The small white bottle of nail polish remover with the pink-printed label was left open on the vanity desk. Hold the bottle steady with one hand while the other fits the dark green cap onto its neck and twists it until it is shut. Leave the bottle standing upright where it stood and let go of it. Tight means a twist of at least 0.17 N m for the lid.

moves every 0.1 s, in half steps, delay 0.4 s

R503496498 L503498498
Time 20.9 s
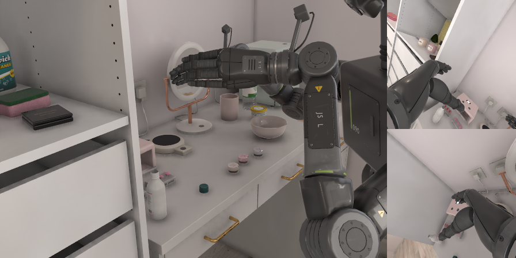C522 R493579566463519409408508539096t515488623i521606624m504606625r487607622l472604602e593620605 L508549455446531578584527547096t515512623i521394624m504394625r487393622l472396602e556604382

hold
Ri501500500r500489501l500498501
R502498499i502500500m501500500r500458494l502476507
Rm502500500r502436467l506446496
Rm502500500r503448447l507438468
Ri501500500r502476456l504462454
Rl502488462
Rl500500484
Ri500498501r500501495l501500494 Lr500501500
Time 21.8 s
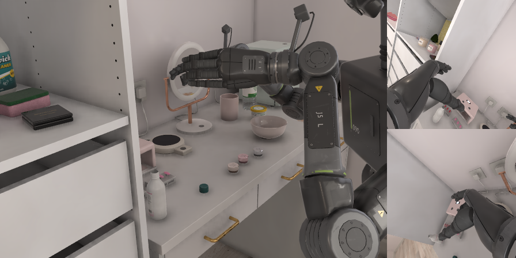C522 R493579566463519409408509539096t515488623i523606624m506606625r490540581l478541587e593620605 L508549455446531578584527547096t515512623i521394624m504394625r487393622l472396602e556604382

R501502486503498498500t500506501i500491501m500494500 L496508498502498499500t500494501i500506501m500506500r500506500l500504502
R501508465508492498500t500511501i500486501m500488500 L485522497505496497500t500489501i500511501m500512500r500512500l500509504
R501518437515486494500t500511501i500488500m500488500 L473544497510492494500t500488501i500512501m500512500r500512500
R501528414523480491500t500513500i500490499m500488500 L464562498514488492500t500494500i500505500m500510500r500505500
R503536394531476489500t500513500i500489500m500488500 L461580497513486490500t500495500i500504500m500505500r500505500l501504502
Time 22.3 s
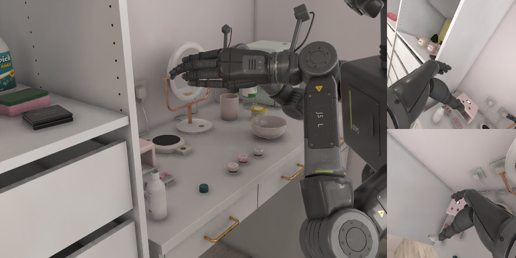C522 R493580565464519409408509539096t515489623i524602625m506605625r490540567l479539560e593620605 L508549455446531578584526547096t515511623i521396625m504395625r487395622l472397603e556604382

R509540379538472490500t500513500i500488500m500488500 L460594498515486489500t500494500i500503500m500501500
R514544376543470491500t500511500i500494500m500488500 L463600500513486490500t500479500i500511500m500504500e536570514
R520546375549470492500t500504500i500495500m500495500 L467606503513484490500t500496500i500501500m500502500l500501501e540568516
R523548385553472495500t500503500m500496500 L473604502508484491500t500504500m500501500l500501501
R526548397556474497500t500502500 L480606505508486491500l500501500
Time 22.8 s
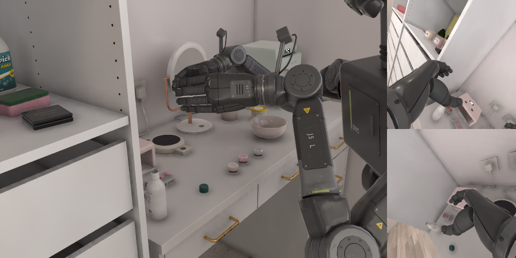C522 R494588545481539410404509525059t515509624i524582625m506585625r490540566l479539559e587612608 L499564455441528576581516557074t515498624i521408626m504409625r488408622l472406607e561617385

R527550411558476501500t501517498i499492499m500491498r500500498l500501499 L483608507507488492500
R524550421560478504500t500503500i500498500m500498500r500500499l500501500 L488612511505490493500e551558521
R522554434560480507500t500498500i500502500m500501500r500499500l500500501 L491610512503490494500e551552517
R517556446560484507500r500500501 L495608515501492495500e550546519
R516566456561484509500 L494608517501492495500e549546525
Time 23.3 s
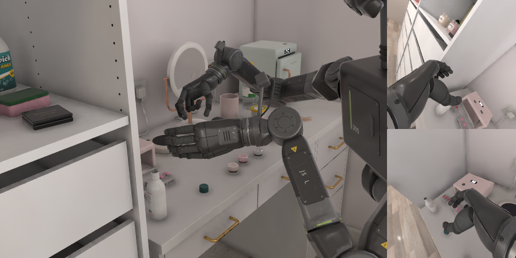C522 R499601520501574433400507506043t515518624i523576625m506576625r490540566l479539559e567608600 L492590456435527571574505567071t515496625i521410626m504410625r488409622l473408608e571633390

R512574465559486510500 L493604520500494496500e545540525
R510584473552486509500 L490594522e535532524
R507586480542486508500 L485580522499498498500e523522524
R505576485529488506500 L481558518
R506560490518492503500 L479540515
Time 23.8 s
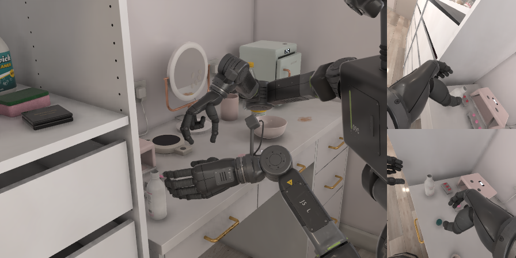C522 R503617510503597476400502494046t515516624i523577625m506577625r490540566l479539560e553607588 L490616460432530567570501572071t515496625i521410626m504410625r488409622l473408608e583644395

R503538494510496501500 L484522509
R502516496 L493508504
hold
hold
hold
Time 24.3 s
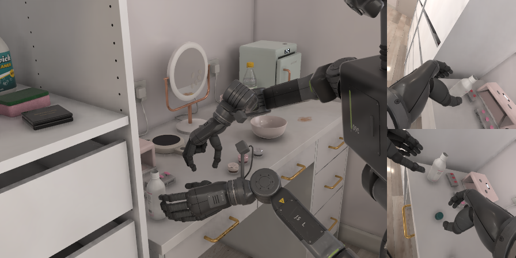C522 R503634507500600500401500486046t515516624i523578625m506577625r490540566l479539560e551611582 L485630464431530566569500572071t515496625i521410626m504410625r488409622l473408608e586648399

hold
R502496499 L502496499
L503496498
R503496498
R504496500
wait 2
R501514497 L487504510
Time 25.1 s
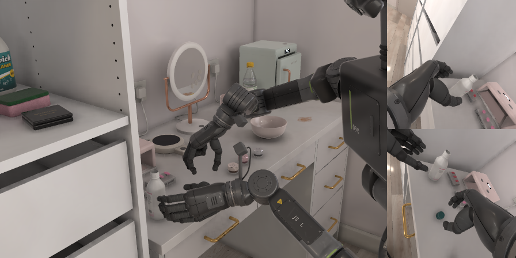C522 R503634507500600500401500486046t515516624i523578625m506577625r490540566l479539560e551611582 L485630464431530566569500572071t515496625i521410626m504410625r488409622l473408608e586648399

R500532496 L471512522t500498500i500502500m500503500r500503500l500504501
R500546496 L458518531t500496500i500504500m500504500r500505500
R500548496t500503500i500498500m500498500 L457518534i500504500m500504500
R501544497t500506500 L462514534500500500500t500497500i500501500m500501500l500501501e471494533
R502540496t501518497i500492499m500492498r500500498l500500498 L469512530t501483499i500508500m500505500
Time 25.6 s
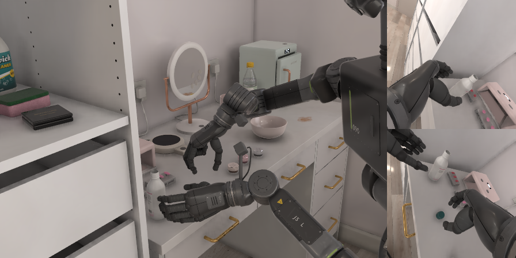C522 R504636507500600500401500486046t515516624i523578625m506577625r490540566l479539560e551613582 L484631465431531566569500572071t515496625i521410626m504410625r488409622l473408608e584648401

R502530499t500502500i500499500m500499500r500500499l501500500 L475508521t500497500i500502500m500501500
R502522499t501511498i500494499m500494499r500500498l500500498 L484506516t500487499i500508500m500506500r500507500l500507500
Rt499496501i500500501m500500501r500500501l500500501 L491502508t499501500i500502500m500502500r500502500l500502500
R502502499t499500501i500497501m500497501 Lt499497500i500505500m500505500r500505500l500503499
Rt499499502i500497501m500497501 L502498499t500504500i500505500m500505500r500505500l500503499
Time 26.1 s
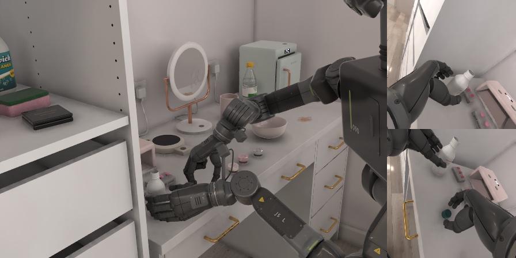C522 R503647506500600500401500486031t516527623i523573625m506572624r490540565l478539559e554617582 L474635473431531566569500572054t516485624i521417626m504416625r488414622l473412609e578647409

Rt500502501i500495500m500496501 Lt500503500i500505500m500505500r500505500l500504500
Rt500504500i500494500m500495500 Li500501500m500505500r500505500l500505500
Rt500505500i500494500m500495500 Lm500505500r500505500l500506500
Rt500501500i500494500m500494500 Lm500502500r500505500
Rt501511497i499494498m500495498r500500499l501500499 Lt501483498i500510499m500504499r500506500l500506500
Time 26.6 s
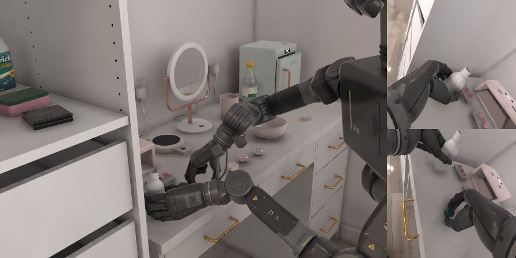C522 R503649506500600500401500486027t515527625i523569626m506569625r490540566l478539560e555618583 L472636475431531566569500572047t515484624i521423626m504422625r488421622l473418609e578647411

Rt503527489i498488495m500489494r500500497l501500497 Lt502467492i500519496m500507497
Rt505541480i497482492m499483491 Lt504458486i499523494m500511496
Rt505540480i497480492m499482491r500500497l501500497 Lm500512496r500507498
R502494499i497478492m499480491r500500497l501500497 Lt503459485i499525493m500515496l500503500
R502476499
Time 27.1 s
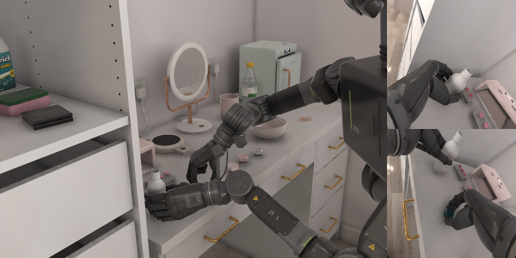C522 R503649506500600500401500486020t515530624i523564625m506564625r490540565l479539559e555618583 L472636475431531566569500572042t515483624i521426626m504425625r488428622l473427609e578647411

R501452497501498502500t504537481r500500497l500500498
R496426493501490502500r500500497l500500498 Lm501514496
R493406488500480500500
R484396481500456500500i497477491r500501498l500501498
R479394475500436500500
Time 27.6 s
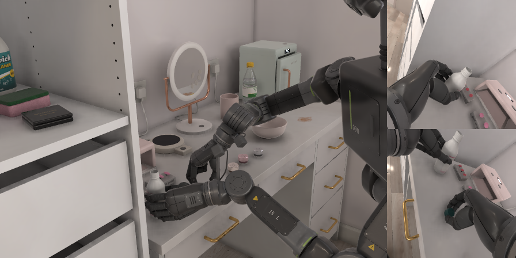C522 R503647507500600500401500486018t516532624i523565626m504564625r490540561l479539555e554617582 L472636475431531566569500572040t516481624i521426625m503426625r487429621l473430609e578647411

R468400468500424500500
R461410460500420500500t503537482r500501499l500501499
R451424447500420500500
R444436440498420501500
R437450430500422500500t502537481i499477491r499501499l500501499
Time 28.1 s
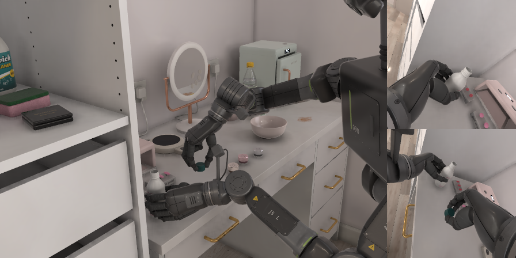C522 R500625503500600500410500456018t516532624i522565626m504564625r490541558l479540552e547606581 L472636475431531566569500572040t516481624i521426625m504426625r487429621l473431609e578647411

R428462424498422501500
R427476422500428500500 Lt501459485
R428490428499436503500
R444498443499452503500
R460502459499466503500
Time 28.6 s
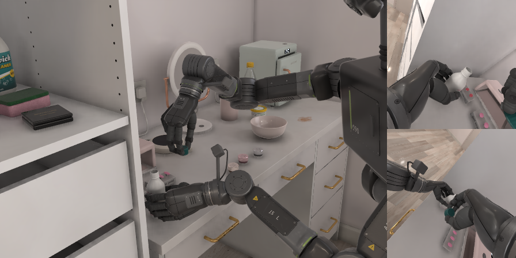C522 R487610490501600500455501411018t515532624i523565626m504564625r490542557l478541551e535596564 L472636475431531566569500572040t516481624i521426625m504426625r487429621l473431609e578647411

R478502478501482502500
R492500491501492502500
hold
R501498502
hold
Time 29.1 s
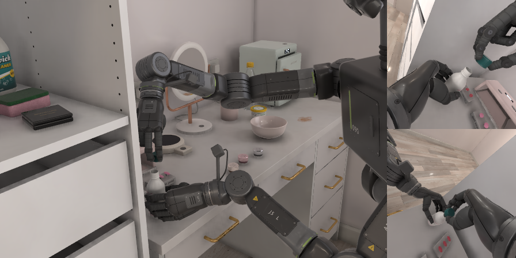C522 R472608476501600500496500400017t513532624i524564625m504565625r490542556l478542551e529586540 L472636474431531566569500572040t516482624i521426625m504426625r487429621l473431609e578647411

Rt506535484i496480492r500501499
Rt506527489i497484494m502484493
R503500501t505525491i497485495m502486494
R502512503t504523491i498486495m502487494
R501528506t503523492i497487496m500488495
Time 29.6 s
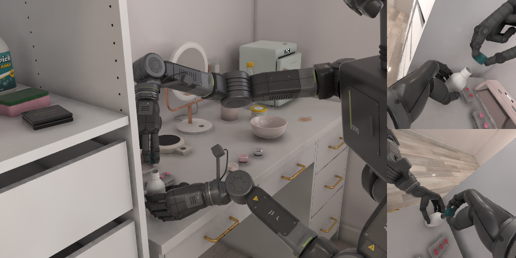C522 R472608475500600500498500400017t512532623i525564625m504565625r490542556l478542551e529586540 L472636474431531566569500572040t516482624i521427625m504426625r487429621l473431609e578647411

R503536505m500489495
R504532502t504523492
R503526501 Lt500459485r501505499
R502520499
R502518499
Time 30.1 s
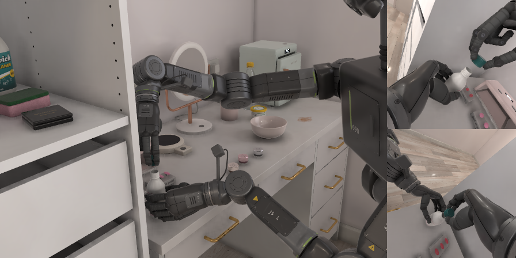C522 R472612476500600500497500400019t513530624i524564625m506565625r490543556l478542550e529589541 L472636474431531566569500572040t516482624i521427625m504426625r487429621l473431609e578647411

R503514501
R503508501
R503504501t503525491
hold
R502502499500502500500t503526490i498486495m500488495
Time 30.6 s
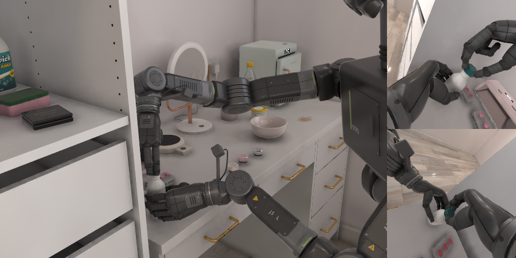C522 R472618476500600500497500400019t515530624i523564625m506564625r490543556l478542550e530592542 L472636474431531566569500572040t515482624i521427625m504426625r488429622l473431609e578647411

R502502499500518500500t503527490i498485495e501506518
R502502499500538500500
R503504501500572500500
R503502498500598500500e514534548
R505502497500614500500
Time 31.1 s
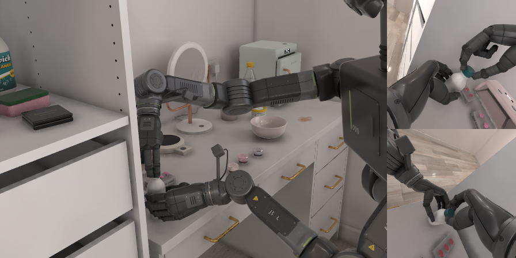C522 R472619476500600500497500400019t515530624i523564625m507564625r490543556l478542550e530593543 L472636474431531566569500572040t515482624i521427625m504426625r488429622l473431609e578647411

R504502495500620500500t505528489
R501502495500622500500
R501502495500624500500
R500502493500626500500
R499502494501626502500
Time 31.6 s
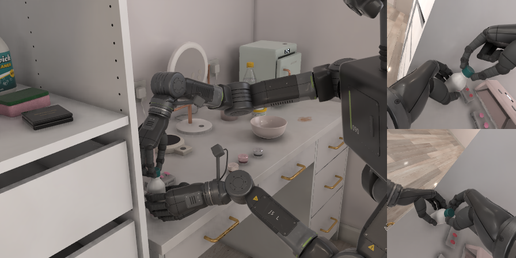C522 R472619476500600500435500424019t514530624i523564625m507564625r490543556l478542550e532598552 L473636474431531566569500572040t514482624i521427626m504426625r488429622l473431609e578647411

R500502496501610502500e493482409
R501502497501588502500e495470427
R502502499503558501500
hold
hold
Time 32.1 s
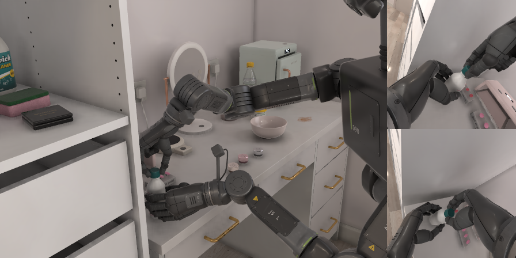C522 R472619475500600500401500513019t514530624i523563625m507564625r490543556l478542550e530596537 L472636474431531566569500572040t515481624i521426626m504426625r488429622l473431609e578647411

Rt506528489m499487495
hold
Rt504519494i499491497m499491497
Rt501504499i500498499m500498499
Rt500499500i500501500m501501500
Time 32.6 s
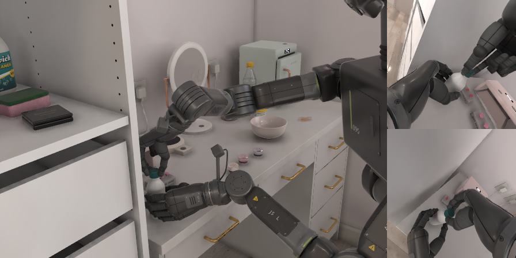C522 R471619475500600501410499544019t514530624i523563625m507565625r490543556l478542550e530593531 L472636474431531566569500572040t515481624i521426626m504426625r488429622l473431609e578647411

Rt500499500i500501500m501502500
Rt500499500i499502500m500502500
Rt500498500i500503500m500502500
Rt500493500i500507500m500507500r500499502l500499501 Lm501513497
R502498499t501493500m500508500r500498506l501498505
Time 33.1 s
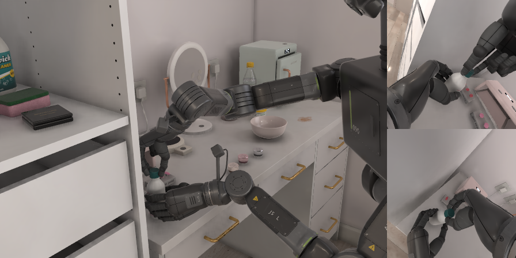C522 R471619475500600501410499544022t514528624i524565625m507566625r490543556l478542550e530593531 L472636474431531566569500572040t515481624i521426626m504426625r488429622l473431609e578647411

Rt501495500m499506500r500499504l500499504
Rt501499500m499500500r500498504l501498504
R501496502498490501500r500499505l500499504
R501496502498454501500l501499504e498502548
R502496503499418498500r500501503l501500503
